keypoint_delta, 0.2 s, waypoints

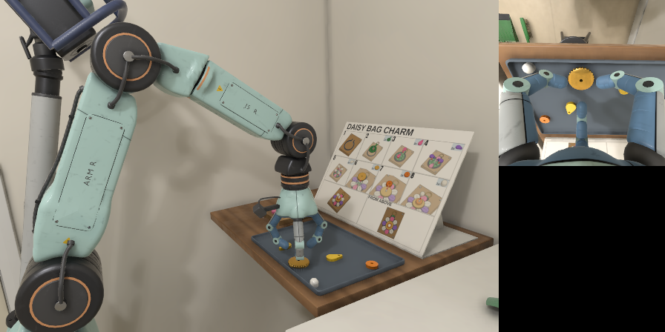R 83 355 696, 0 100 0, 7 0 100, 47, tips 0 -32 133, 27 16 133, -28 16 133. Base. Camera 390, -2 22 98, 100 7 0

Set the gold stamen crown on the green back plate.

R501514499499500495499500504t500501500i500500500m500500500 B500500500
